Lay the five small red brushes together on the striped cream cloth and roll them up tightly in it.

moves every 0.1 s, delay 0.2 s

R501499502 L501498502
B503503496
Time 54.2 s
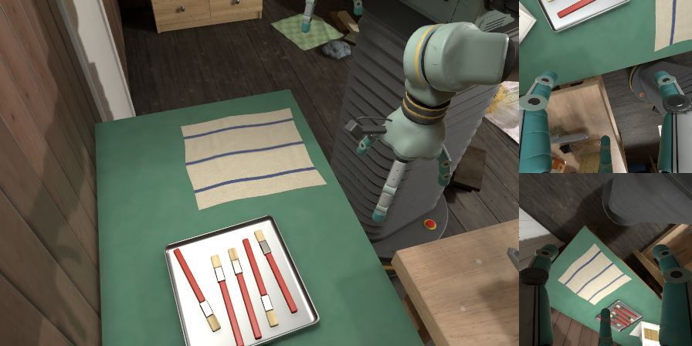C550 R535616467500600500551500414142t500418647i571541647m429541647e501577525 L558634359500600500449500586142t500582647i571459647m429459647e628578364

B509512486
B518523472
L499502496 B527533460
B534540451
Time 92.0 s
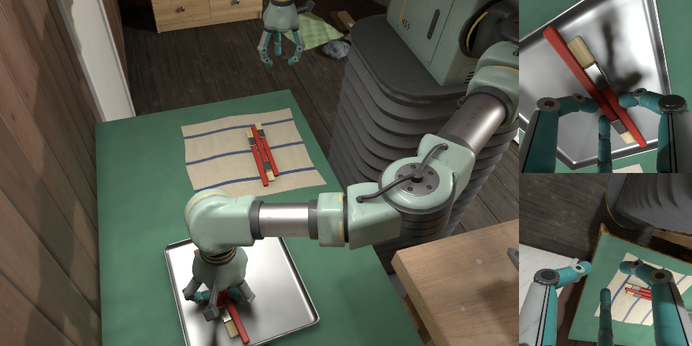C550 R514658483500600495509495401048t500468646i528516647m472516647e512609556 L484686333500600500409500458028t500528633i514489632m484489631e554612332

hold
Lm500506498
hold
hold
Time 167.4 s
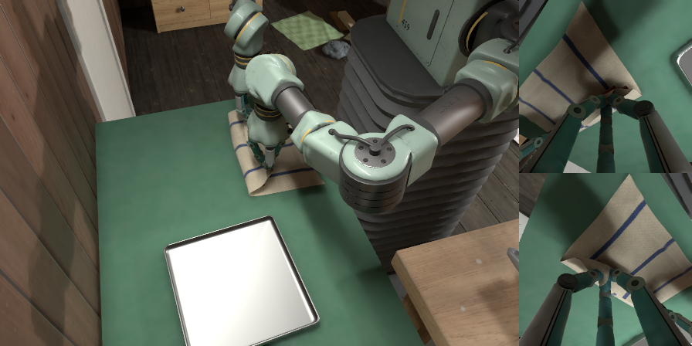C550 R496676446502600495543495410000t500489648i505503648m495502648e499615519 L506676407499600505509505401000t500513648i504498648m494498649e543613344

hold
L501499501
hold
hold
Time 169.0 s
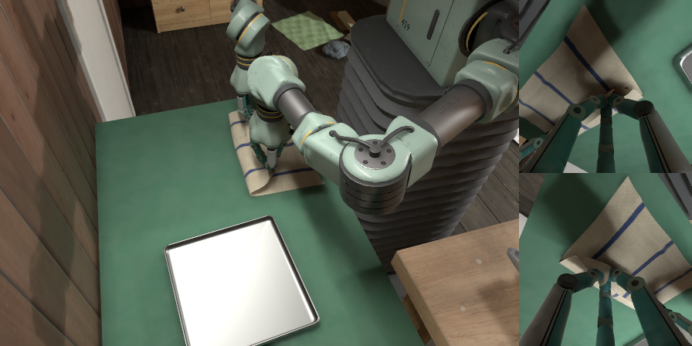C550 R496676446502600495543495410000t500489648i505503648m495502648e499615519 L506676408499600505509505401000t500513648i504498648m494498649e543613344

hold
hold
hold
hold
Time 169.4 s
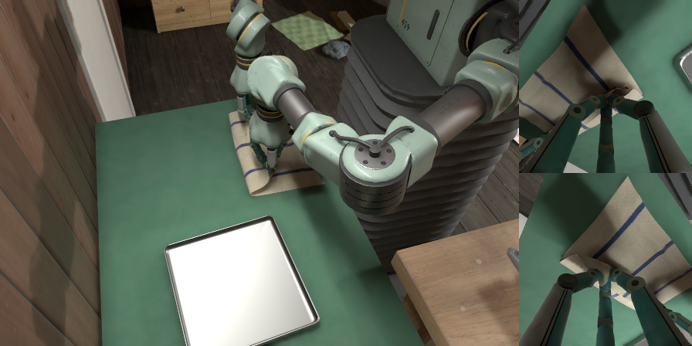C550 R496676446502600495543495410000t500489648i505503648m495502648e499615519 L506676408499600505509505401000t500513648i504498648m494498649e543613344

hold
hold
hold
hold
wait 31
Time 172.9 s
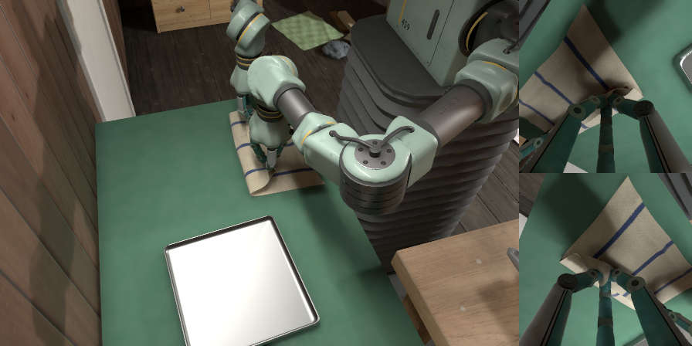C550 R496676446502600495543495410000t500489648i505503648m495502648e499615519 L506676408499600505509505401000t500513648i504498648m494498649e543613344

Rm530483475
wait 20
R502503501 L502503500
R503507501 L503507501
R504511501 L504510501
R504511501 L504510501
R503507501 L504507501
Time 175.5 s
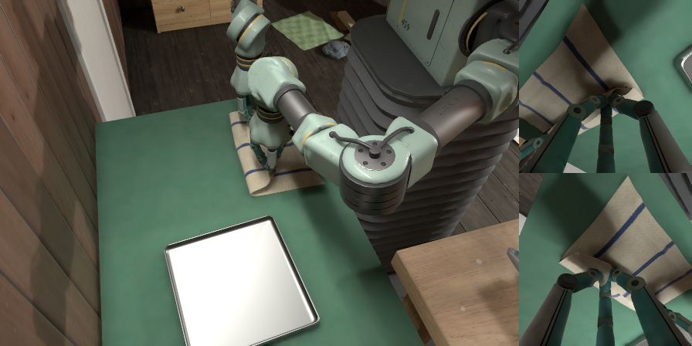C550 R496678446502600495543495410000t500489648i505503648m495502648e500617519 L507678408499600505509505401000t500513648i504498648m494498649e543614344

hold
hold
hold
hold
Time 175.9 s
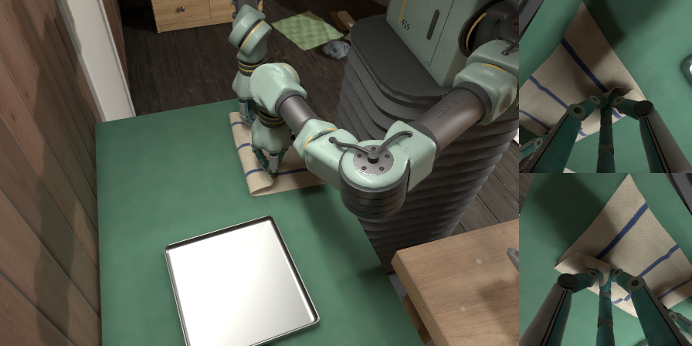C550 R497680446502600495543495410000t500489648i505503648m495502648e500618519 L508680408499600505509505401000t500513648i504498648m494498649e543616344

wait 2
R502498501t500521487i474485479m526485479 L501498500t500477487i473515478m528515478
Rt500507493i491494490m510495490 L502497500t500491493i490505490m511505489
R503497503t500491498i510505497m490506497 L504496500t500507497i510494497m491493497
R504496503t500486499i517510499m483511499 L506496500t500513498i518489498m483489498
R505495504t500484501i520511501m480512501 L507496500t500516500i520488500m481488500
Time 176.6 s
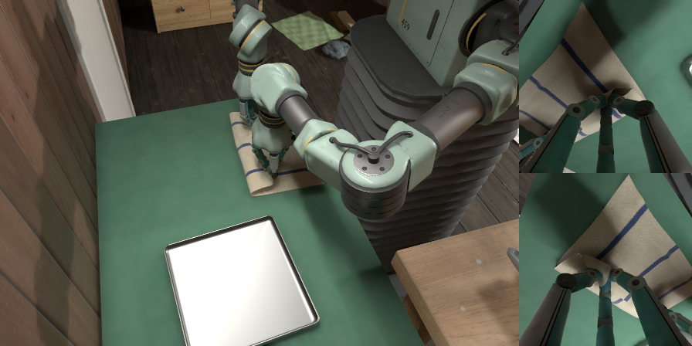C550 R497680446502600495543495410001t500487645i506503645m494503645e500618519 L508680408499600505509505401001t500513646i505497646m494497646e543616344

R506494504t500491501i513507502m487508502 L507495500t500510501i513492501m487492501
R505491503t500498501i505503501m495503501 L506491500t500503501i505497501m495497501
R505487503t500501500 L505486500
R505480503 L505480500500499500500t500499500
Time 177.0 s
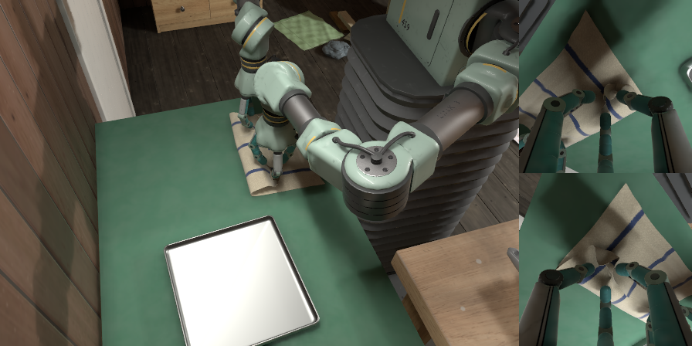C550 R499678447502600495543495410038t500473647i523513647m477514647e500617521 L510678408499600505509505401038t500527646i523486646m477487646e544615343

R506476504500502500500m501499500 L507476500500498500500
R512481508500506500500 L514481501500494500500m501500500
R519489513500511500500 L523489502500489500500
R527499519501516500500 L531499503500484500500
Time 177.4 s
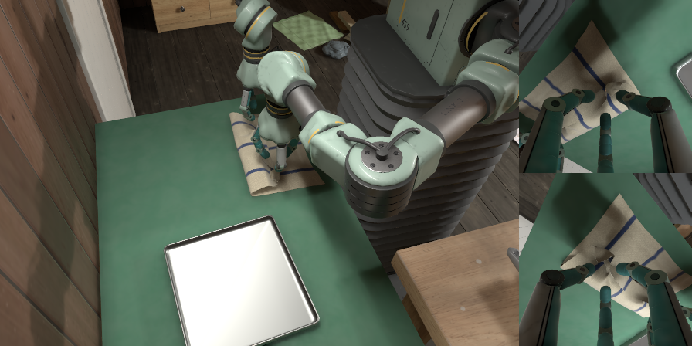C550 R501671449502600495539495408036t500474646i523513647m477513647e500613522 L513671407499600505513505401037t500526646i523486647m477487647e544611342

R532505522500520500500 L537505504500480499500
R534507524500522499500 L539508504500479499500
R533508523500521499500 L538508504500479500500
R527506519500517499500 L531507503500483500500
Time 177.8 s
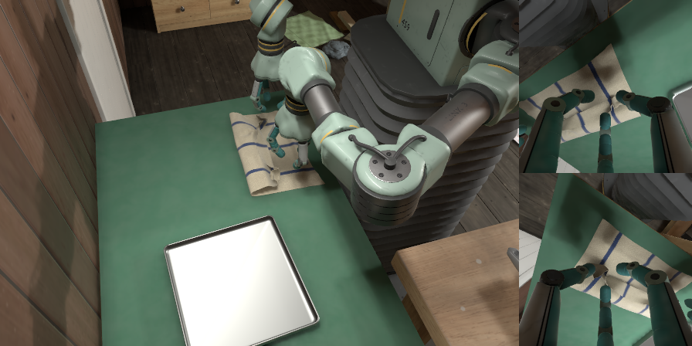C550 R510673455501600495520495402036t500474646i523513647m478513647e501617528 L523673408498600505533505406037t500526646i523486647m478487647e547615339

R520504514500512500500 L523505502501487500500
R512502508500507500500 L513502501
hold
hold
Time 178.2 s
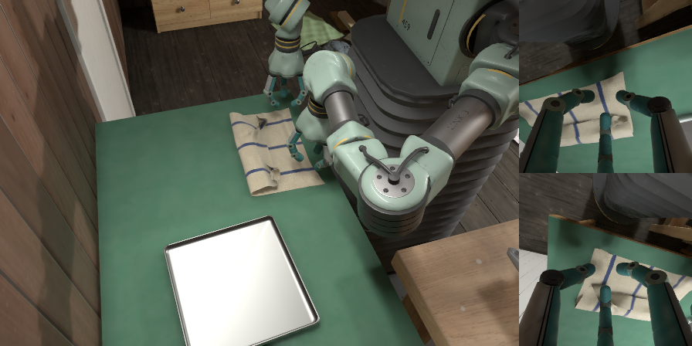C550 R518675461500600494503494400036t500474646i523513647m478513647e503622532 L532675409497600505548506413037t500526646i523486647m478487647e550620338

hold
R501504497t500496500i503502500m496502500 L501505501t500505500i504498500m496498500
R502511494501499500500t500494500i505503500m495503500 L500511502t500506500i505498500m495497500
R502519491501498500500 L499519502499501500500
R502523489500497500500 L498522502
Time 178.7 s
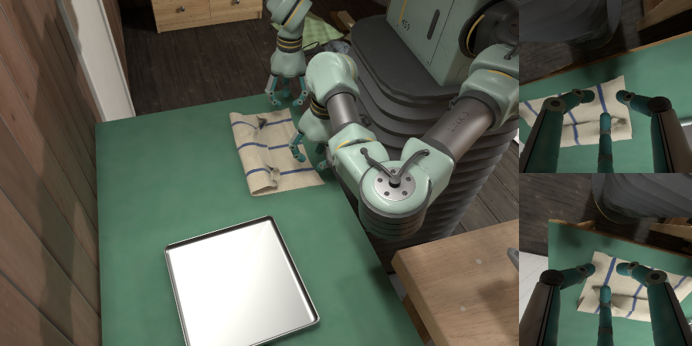C550 R518676461500600495502495400040t500472646i524514647m476514647e504623531 L532676409497600505549506413040t500529646i524486647m476486647e550621338

R502521491500497500500 L499521502499501499500i501499500
R502517494 L500516502500501500500e501507502
R502512498 L501512501
R501510500 L501509500
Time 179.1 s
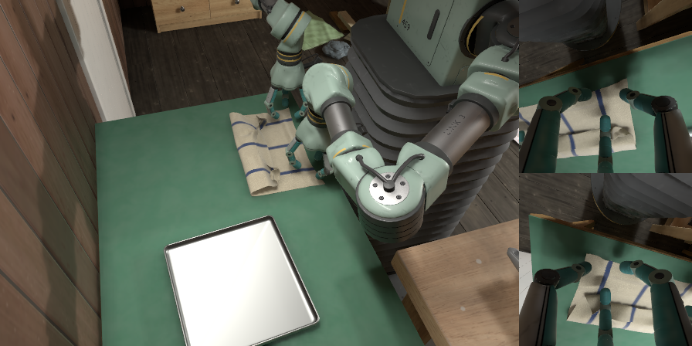C550 R519683457501600495505495400048t500468646i528516647m473516647e504627528 L532683410498600504548505412048t500532646i528484647m473484647e550625340

R501506500 L501506500
hold
hold
hold
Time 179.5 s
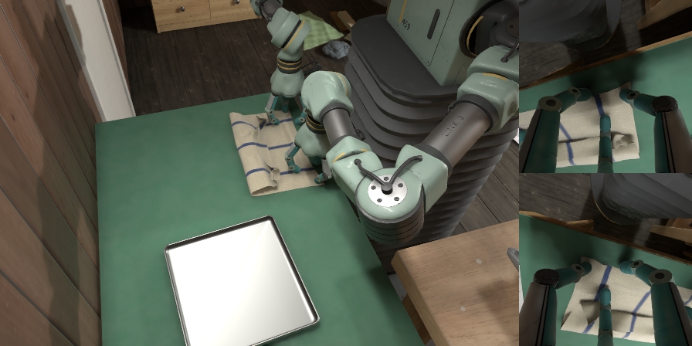C550 R519686457500600496506496400048t500468646i528516647m473516647e504629528 L532686410498600504547505412048t500532646i528484647m473484647e551626340

R501501497t500503501i495497500m505497500 L499501503t500497501i496503500m505503500
R501500494 L498501506
R501500491t500499501i495497500 L496501509t500499501i496502500
R501501489i495497500m505497500 L495501511t500500499i495502500m505503500
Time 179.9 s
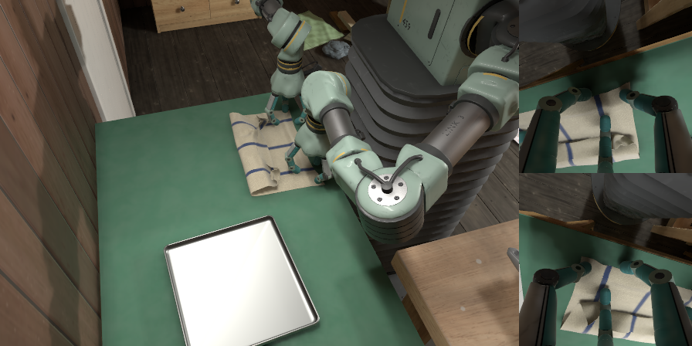C550 R519686456500600496506496400044t500467647i525515647m476514647e504629527 L531686410498600504548504412044t500533647i525486647m476486647e550626340

R501502489t500501499i495497500m505497500 L495502512t500498499i495502500m505503500
R501502490t500503499i495497500m505497500 L495502511t500497499i496503500m505503500
R501502492t500503499i495497500m505497500 Lt500499500i496503500m505503500
Rt500502499i495497499m505497499 Li496503500m505503500
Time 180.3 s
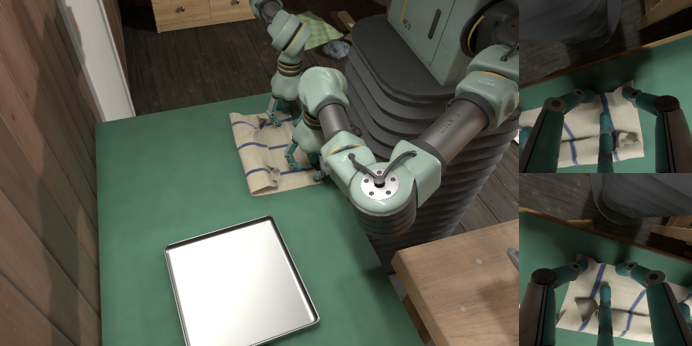C550 R519686453501600497505497400041t500461648i520512647m480511647e503629523 L530686413498600503548503412041t500538647i521488647m480488647e547626343

R501501497t500502499i495497499m505497499 Lt500498500i495502500m505503500
Rt500502500i495497500m505497500 Lt500498500i495502500m505503500
R501501499t500501499i496497500 Li495503500m505503500
Ri496498500m504498500 Li495503500m505503500
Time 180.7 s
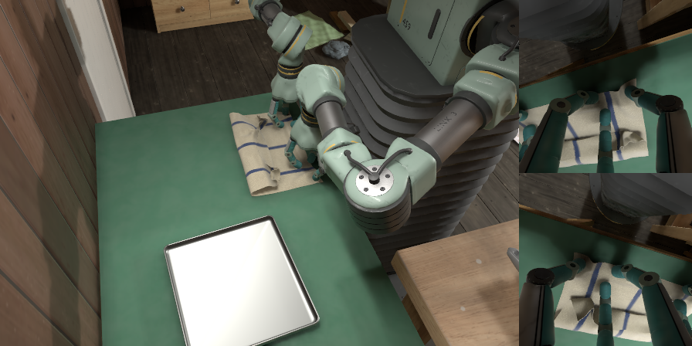C550 R519686452500600497506497400033t500458647i514508647m486508646e503629522 L529686414498600503548504412034t500541647i515491647m486492647e547626344

Rt500501500i495497500m505498500 Lt500498499i495503499m505503499
Rt500500501i495497500m505498500 Li495503499m505503499
Ri495497500m504497500 Li495503500m505503500
Ri495497500m505497500 Lt500499500m504503500
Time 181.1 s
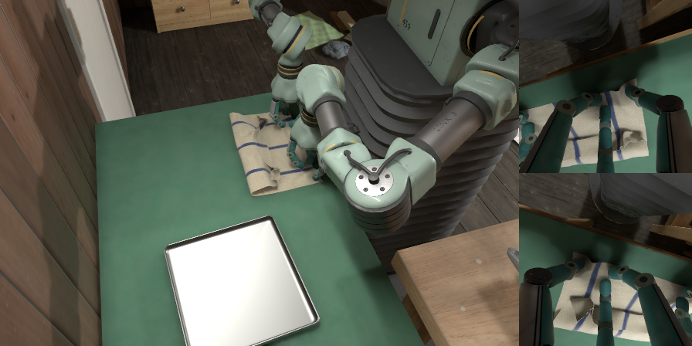C550 R519686452500600496506496400027t500457647i510506647m491506647e503629522 L529686414498600503548504412026t500541647i511494647m491495647e547626344

Ri495497500m505497500 Li496502500m504503500
Rt500500499i494497499m506497499 Lt500500501i495503499m506503499
Rt500501500 Li494503499m506503499
R501500500t500510498i487494492m512494492 L500500501i494503499
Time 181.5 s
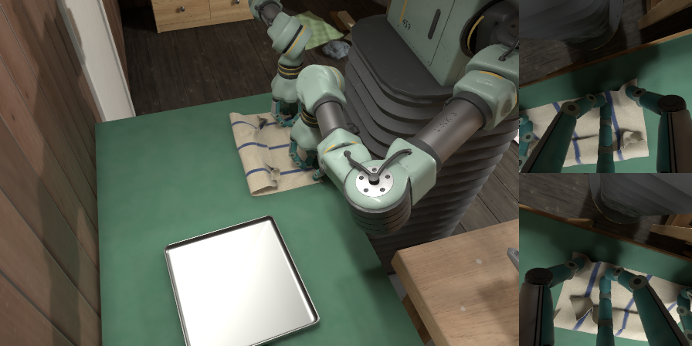C550 R519686452500600496506496400022t500457647i506503648m494503648e503629522 L529686414498600504548504412022t500542647i508496647m494497648e547626344

Rt500519496i478489484m521489484 Lt500499500i493503499
R501499501t500525493i471485476m529485476 L501500500t500490498i488506493m514506492
Rt500519494i470487477m530487477 L501500500t500481495i478511484m523512483
Rt500511496i470490478m531491478 Lt500475492i470515475m531516474
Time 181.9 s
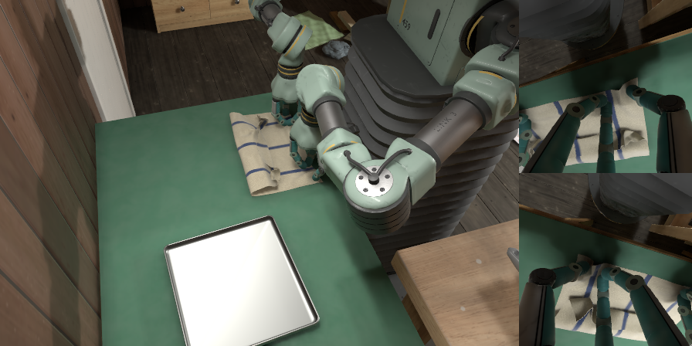C550 R519686452501600496506496400011t500474643i505495645m495495645e504629522 L529686414498600504548504412019t500541647i506499649m495500649e547626344

R501498500t500508497m530493479 Lt500481493i469513475
Rt500509497 Lt500489496i468510477m530508477
Lm529507478
Lt500491497
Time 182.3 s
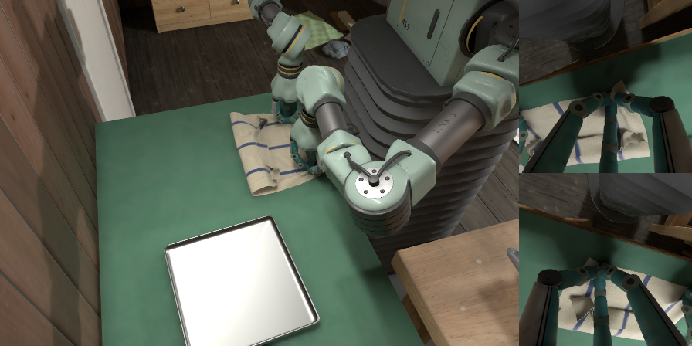C550 R519686452501600495506495400010t500478643i505493646m495493646e504629523 L529686414498600505547505412010t500522643i506507646m496507646e547627344

Rt500510496
hold
Lt500490497
hold
Lt500490496
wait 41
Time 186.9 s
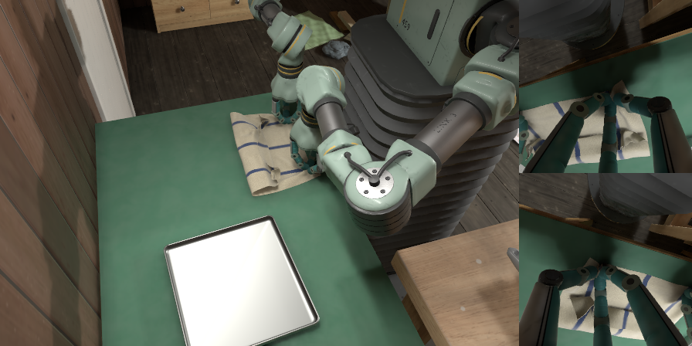C550 R519686452501600495506495400010t500478643i505493646m495493646e503629523 L529686414498600505547505412009t500521643i506506647m496507646e547627344

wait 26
R497492499 L497492500
R493484498 L493484498
R486476496 L486476496
R481473495 L481473495
R476473494 L476473493
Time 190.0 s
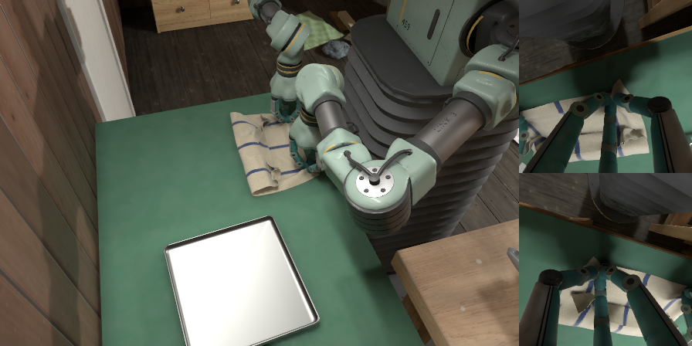C550 R517682451501600495506495400010t500478643i505493646m495493646e502626522 L527682414498600505547505412009t500521643i506506647m496507646e546624343

R473475492 L472474493
R470478492 L470477492
R468481491 L469481491
R468487491 L468487491
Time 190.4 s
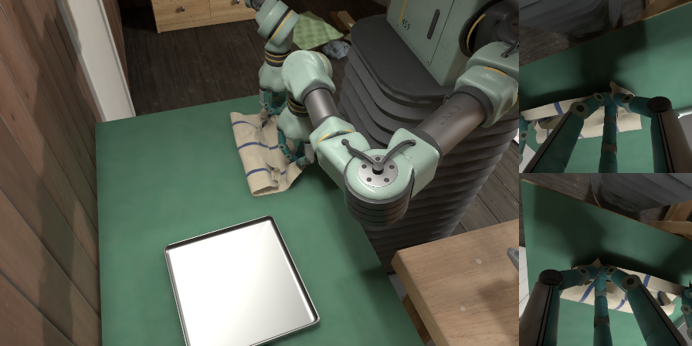C550 R509674449501600495506495400010t500478643i505493646m495493646e500619521 L519674411498600504547505412009t500521643i506506647m496507646e544617343

R469492491 L469492491
R472498492 L471498492
R474502493 L474502492
R477505494 L477505494
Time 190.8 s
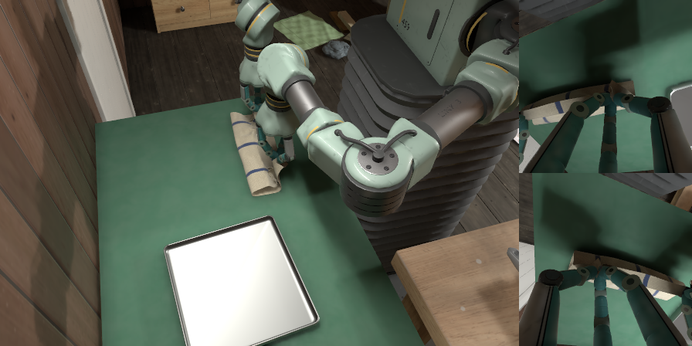C550 R497670446501600495506495400010t500478643i505493646m495493646e499615518 L508671408498600505547505412009t500521643i506506647m496507646e543613344

R480507495 L480507495
R482508495 L482508495
R485508496 L485508495
R490505497 L490505497
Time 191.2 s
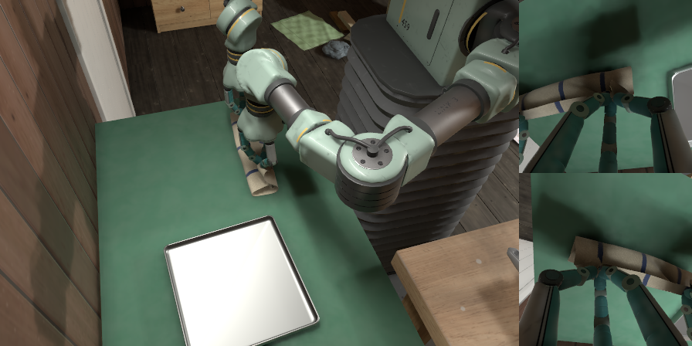C550 R488673443501600495506495400010t500478643i505493646m495493646e499616515 L498673406498600505547505412009t500521643i506506647m496507646e541614346

hold
hold
hold
hold
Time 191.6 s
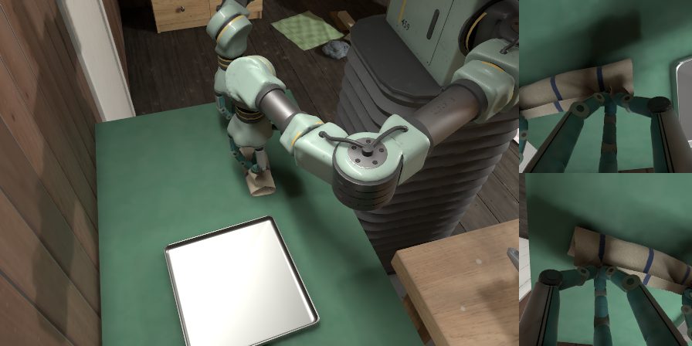C550 R485675442501600495506495400010t500478643i505493646m495493646e499617514 L495675405498600505547505412009t500521643i506506647m496507646e541615347

hold
hold
hold
hold
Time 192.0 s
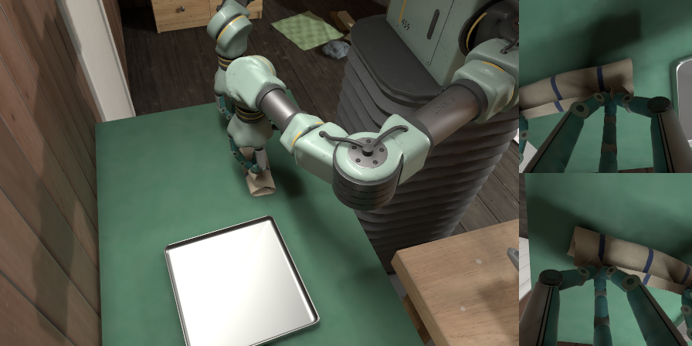C550 R485675442501600495506495400010t500478643i505493646m495493646e499617514 L496675405498600504547505412009t500521643i506506647m496507646e541615347

hold
hold
hold
hold
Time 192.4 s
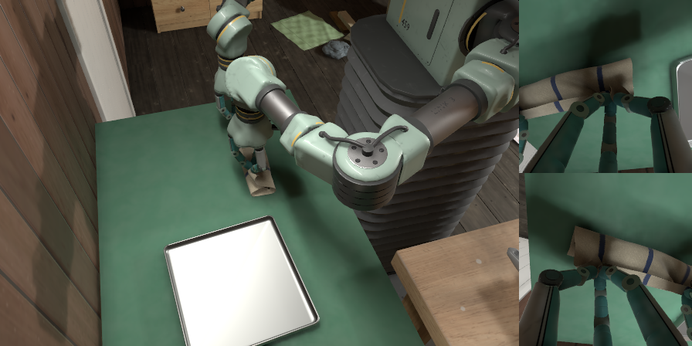C550 R485675442501600495506495400010t500478643i505493646m495493646e499617514 L496675405498600504547505412009t500521643i506506647m496507646e541615347

hold
hold
hold
hold
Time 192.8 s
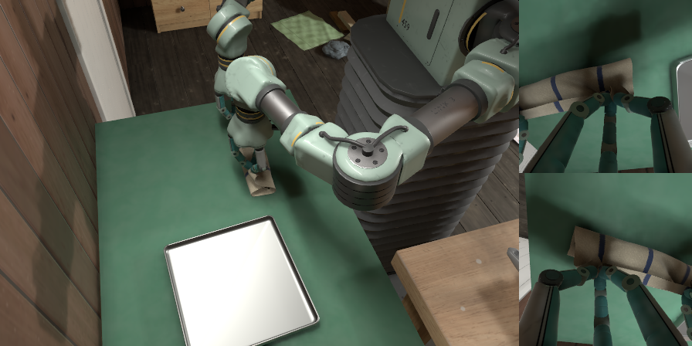C550 R485675442501600495506495400010t500478643i505493646m495493646e499617514 L496675405498600504547505412009t500521643i506506647m496507646e541615347

hold
hold
hold
hold
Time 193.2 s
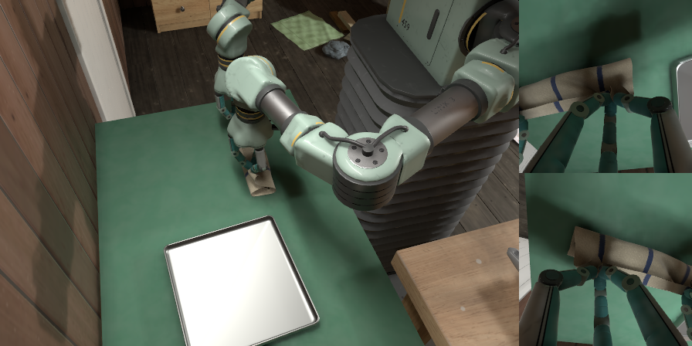C550 R485675442501600495506495400010t500478643i505493646m495493646e499617514 L496675405498600504547505412009t500521643i506506647m496507646e541615347

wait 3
R496500499 L496500499
R490502498 L491501497
R486503497 L487503495
R485504496 L486504495
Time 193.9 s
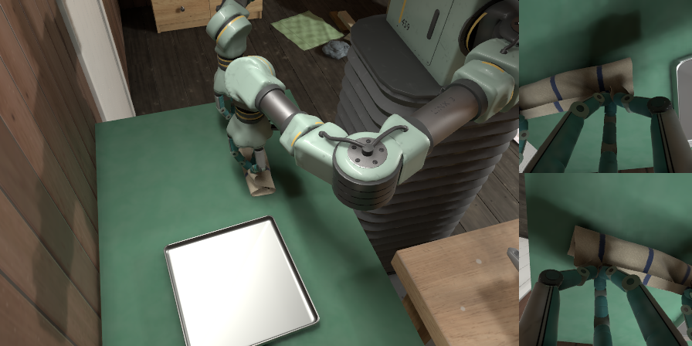C550 R484675442501600495506495400010t500478643i505493646m495493646e499617514 L494675405498600504547505412009t500521643i506506647m496507646e540615348

R486505496 L487504495
R488505497 L488505496
R490505498 L490505497
R491505498 L491505498
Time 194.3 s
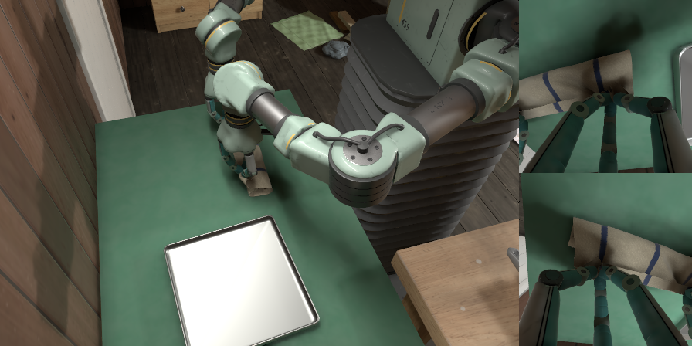C550 R478677441501600495506495400010t500478643i505493646m495493646e499617511 L489677403498600505547505412009t500521643i506506647m496507646e539615349

R494503499
L498501499
hold
hold
